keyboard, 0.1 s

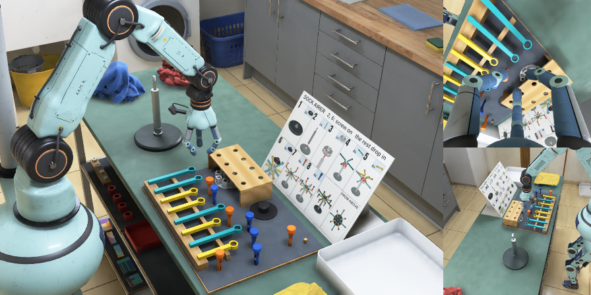R -61 1000 1468, -1 100 1, 77 0 64, 36, tips 0 -26 147, 23 12 147, -23 13 147. Base. Camera 1158, 0 56 83, 100 0 0

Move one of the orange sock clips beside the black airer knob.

> d7 f12 s13
